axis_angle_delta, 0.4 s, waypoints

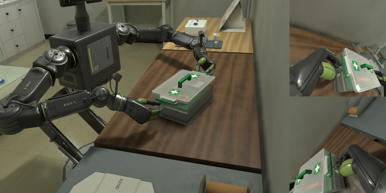R 482 -136 868, 30 92 -26, 87 -38 -33, 0, tips 15 36 125, 16 57 126, 6 44 75, -10 40 66, -21 39 59. L 510 188 866, -7 -96 -25, -98 2 20, 6, tips 15 -36 124, 24 -57 125, 6 -57 125, -10 -40 66, -22 -39 60. Base. Camera 928 -879 1396, -49 72 -49, 84 53 -6

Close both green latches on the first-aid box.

right position: 0.3 0.2 0.6; rotation: 0.28 0.90 -0.34 4.4; gripper: 0.0; thumb: 0.0 0.1 -0.1; index: 0.0 0.0 -0.1; middle: 0.0 0.0 -0.1; ring: 0.0 0.0 0.0; little: 0.1 0.0 0.0
left position: 0.2 -0.1 0.7; rotation: 0.25 0.88 0.39 2.6; gripper: 0.7; thumb: 0.0 0.0 0.0; index: 0.0 0.0 0.0; middle: 0.0 0.0 0.0; ring: 0.0 0.0 0.0; little: 0.0 0.0 0.0
base: 0.0 0.0 0.0
